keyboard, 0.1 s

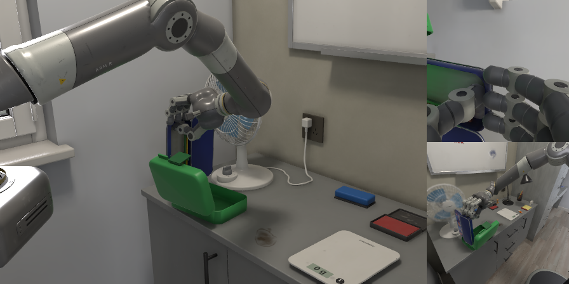R -119 358 1334, -74 31 59, -23 -95 22, 0, tips 0 -27 175, 30 -7 165, 0 -7 165, -30 -7 164. Camera 634, -1 31 95, 100 4 0

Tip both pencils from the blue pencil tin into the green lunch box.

> d4 s3 i1 j1
